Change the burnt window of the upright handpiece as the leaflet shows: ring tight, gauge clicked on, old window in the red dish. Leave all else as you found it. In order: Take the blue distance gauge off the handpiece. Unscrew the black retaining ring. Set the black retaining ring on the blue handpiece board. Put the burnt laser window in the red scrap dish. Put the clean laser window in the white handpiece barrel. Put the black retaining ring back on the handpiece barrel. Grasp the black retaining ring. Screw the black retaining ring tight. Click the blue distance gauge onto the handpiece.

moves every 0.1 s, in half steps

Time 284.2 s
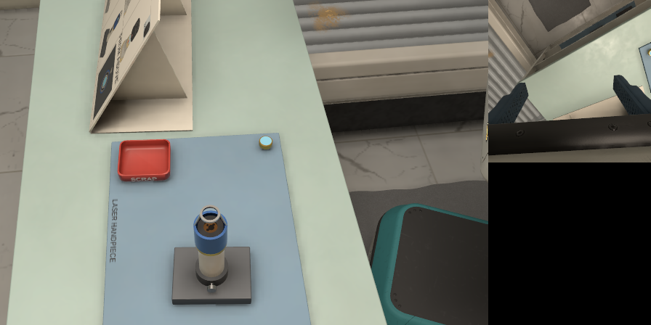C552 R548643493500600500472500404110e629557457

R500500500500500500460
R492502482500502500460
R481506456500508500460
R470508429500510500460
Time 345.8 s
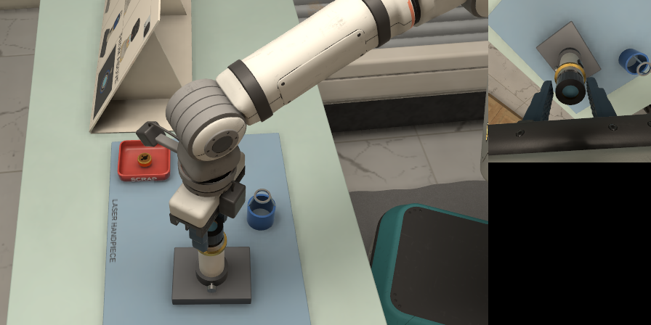C552 R493684362500600500537500593043e572606406

R500498500500430500460
R500498500499474501460
R501500499499496501462
R501500499
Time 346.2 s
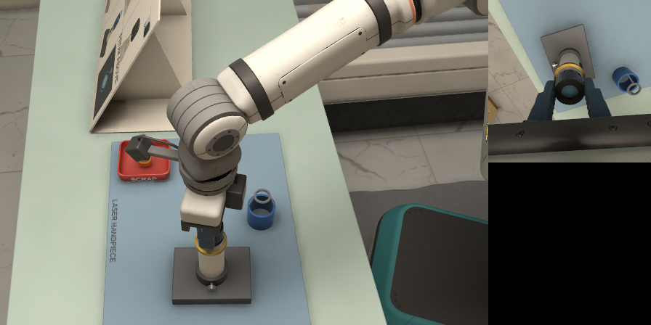C552 R493684362500600500516500599035e572605407

hold
R501500499500510500500
R501500499500550500500
R501500499500594500500
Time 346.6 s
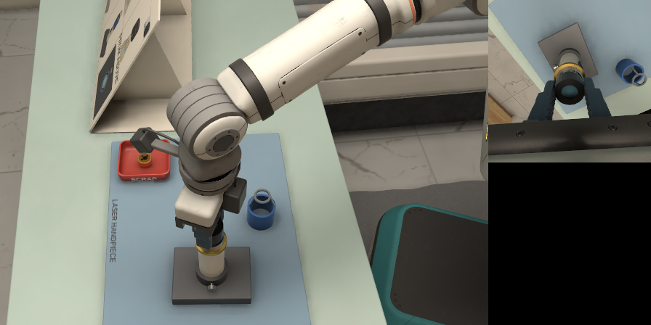C552 R493684362500600500540500592035e572605407

R501500499500616500500
R501500499500620500500
R501500499500620500500
R500500497499622501500
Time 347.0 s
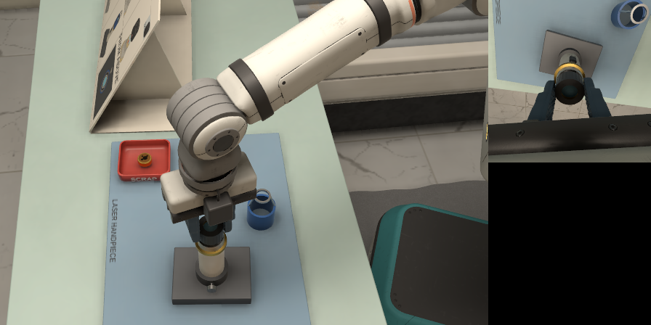C552 R493684362500600500596500527035e572605407

R500500497499622501500
R500500497500620500500
R500500497500620500500
R500500497499620501500
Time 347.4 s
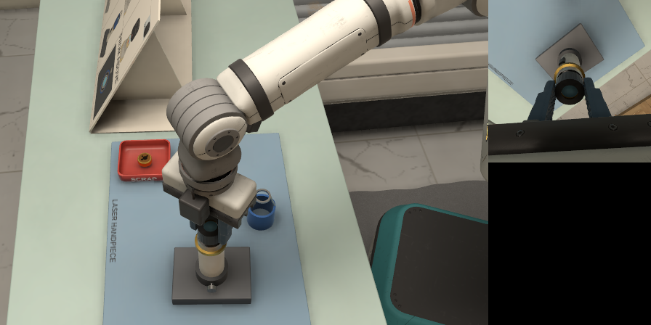C552 R494684362500600500581500441035e572605406

R500500497499620501500
R500500497500622500500
R499500499500622500500
R499500499499620501500
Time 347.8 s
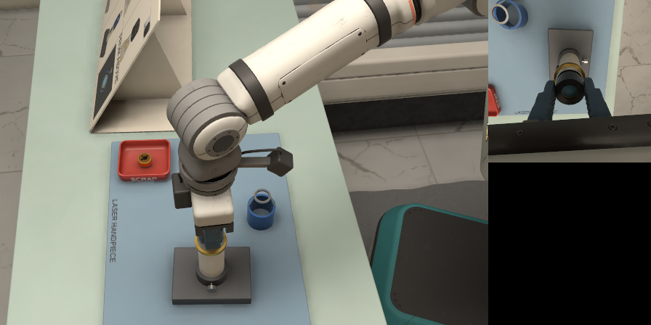C552 R494684362500600500505500400035e572605407

R499500499500620500500
R499500499500622500500
R499500499499620501500
R499500499500620500500
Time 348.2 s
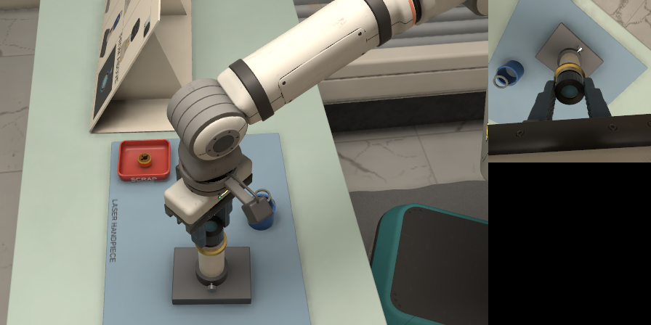C552 R494684362500600500425500434035e572605407

R500500500500620500500
R500500500501620501500
R500500500500618500500
R500500500499610501500
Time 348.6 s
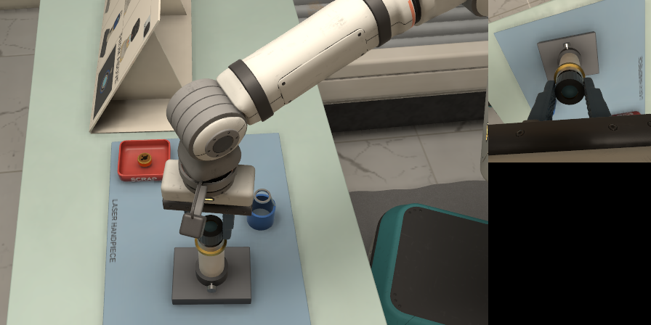C552 R493684362500600500401500517035e572605407

R500500500500570500500
R500500500500526500500
hold
hold
R500500500500500500510
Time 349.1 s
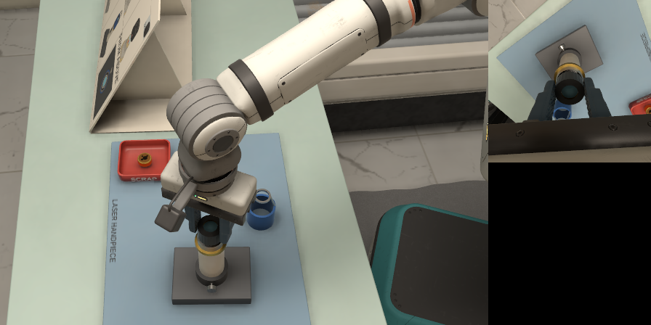C552 R493684362500600500407500537035e572605407

R500500500500500500508
hold
hold
R500500500500492500500
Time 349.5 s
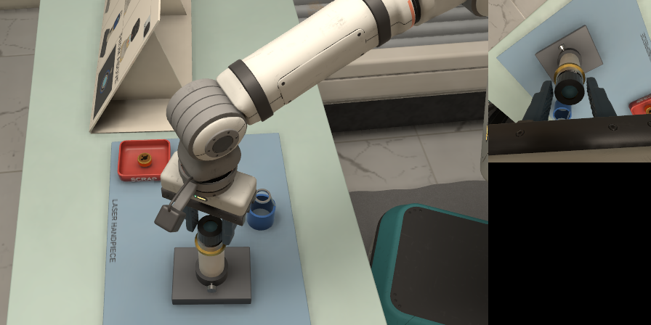C552 R493684362500600500407500536043e572605407

R500500500500450500500
R500500500500406500500
R500498500500384500500
R501498499500380500500
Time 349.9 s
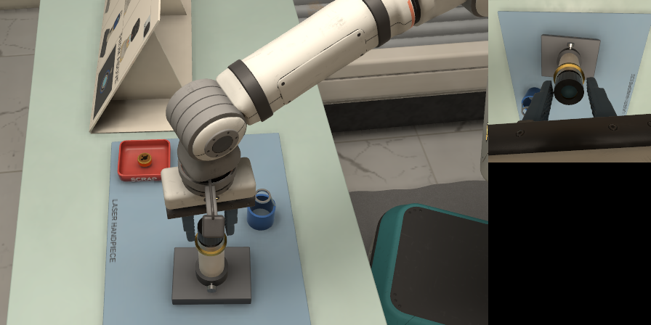C552 R493684362500600500405500468043e572605407

R503500500500380500500
R501500501500382500500
R500500500500382500500
R500500500500380500500
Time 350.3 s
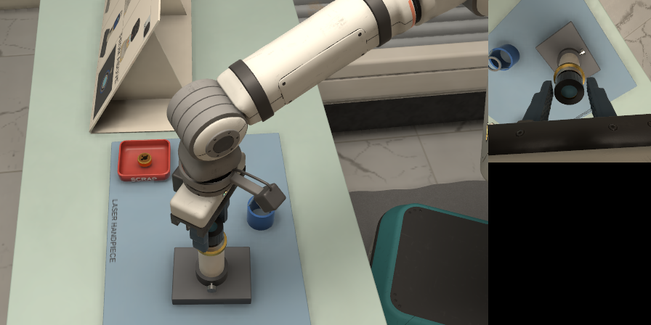C552 R493684362500600500465500406043e572605407

R500500500500380500500
R500498500500380500500
R500498500500382500500
R500500500500382500500
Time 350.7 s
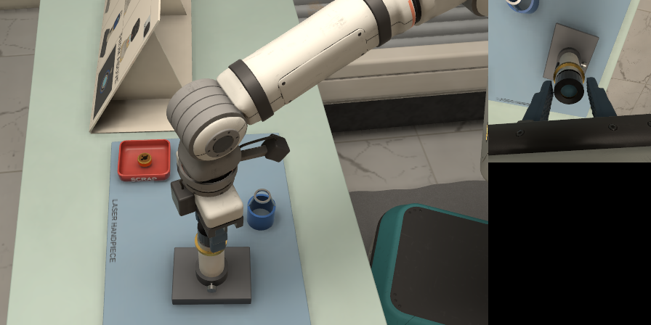C552 R493684362500600500551500414043e572605407

R500500500501380501500
R500500500501380501500
R500500500500380500500
R500500500500380500500
